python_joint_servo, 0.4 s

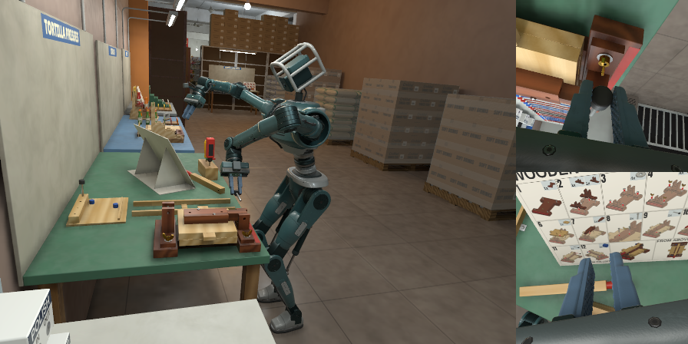R joints 121 52 -106 97 -77 62 12, 559 -211 1138, 48 30 -82, 53 -85 0, 18. L joints 111 47 -133 115 -108 96 -24, 411 363 930, 4 65 -76, -100 2 -3, 20. Torso joints 393. Base. Camera 719 1556 1387, -30 -91 -29, -95 29 8
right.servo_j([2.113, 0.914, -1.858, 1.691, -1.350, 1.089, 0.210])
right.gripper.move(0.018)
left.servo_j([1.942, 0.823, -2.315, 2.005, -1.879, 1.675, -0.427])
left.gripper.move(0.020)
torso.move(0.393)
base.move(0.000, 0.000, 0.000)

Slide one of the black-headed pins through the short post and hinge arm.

left.servo_j([1.859, 0.831, -2.283, 1.995, -1.928, 1.684, -0.425])
left.gripper.move(0.011)
